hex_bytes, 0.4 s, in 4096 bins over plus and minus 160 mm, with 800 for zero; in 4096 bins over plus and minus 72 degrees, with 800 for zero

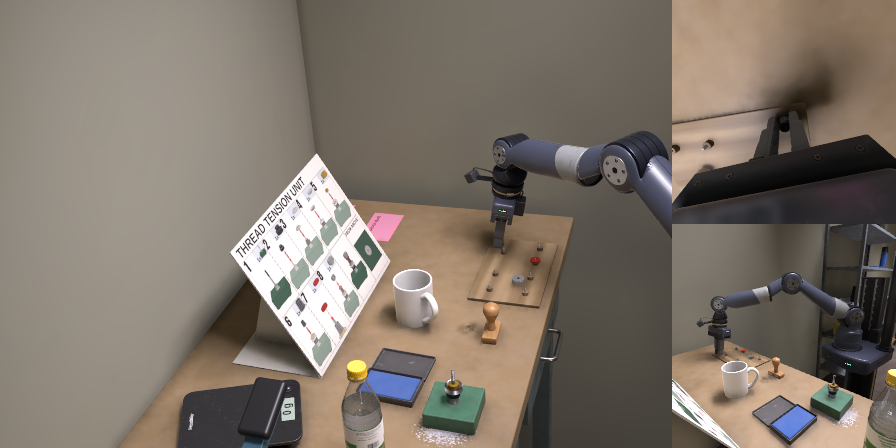R 259 1080 1777, -15 99 3, 24 1 97, 17. Camera 1103, -5 49 87, 99 10 0

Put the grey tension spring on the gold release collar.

88C7C14C9800800800E63
